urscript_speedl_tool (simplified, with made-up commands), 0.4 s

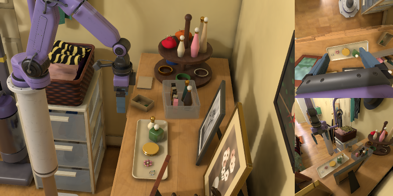R -68 816 1062, 0 100 0, 5 0 100, 94. Camera 1062, 2 60 80, 100 -2 0

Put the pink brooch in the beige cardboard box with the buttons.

speedl(in_tool([-0.047, -0.037, 0.098, 0.00, 0.01, -0.66]), a=5)
rq_move(134)
